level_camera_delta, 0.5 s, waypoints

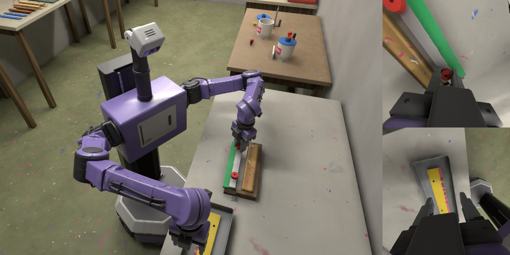R 3 735 286, 0 100 0, -95 0 33, 64. L 215 818 719, 0 100 0, -54 0 84, 26. Base. Camera 871, 1 70 71, 100 -1 0

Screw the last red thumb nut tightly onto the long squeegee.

R500500500 L501500500500648500474 B500500500
